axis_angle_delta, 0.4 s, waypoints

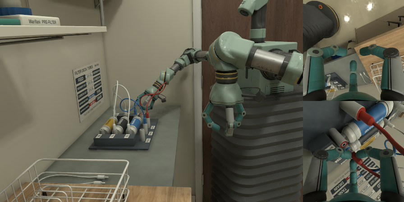R 491 -413 112, 73 18 -66, 63 20 75, 13, tips 0 -14 131, 14 7 131, -12 7 130. L 405 384 253, -1 -1 -100, 31 95 -1, 32, tips 0 24 133, 21 -13 132, -21 -13 133. Base. Camera 777 1004 552, -23 -93 -27, -96 26 -6

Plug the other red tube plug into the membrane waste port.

right position: 0.2 -0.1 0.0; rotation: 0.36 -0.93 -0.07 0.5; gripper: 0.0; thumb: 0.0 0.5 -0.3; index: -1.5 -0.7 -1.2; middle: 1.2 -0.2 -0.8
left position: -0.1 0.0 0.0; thumb: 0.0 0.0 0.0; index: 0.0 0.0 0.0; middle: 0.0 0.0 0.0
base: 0.0 0.0 0.0
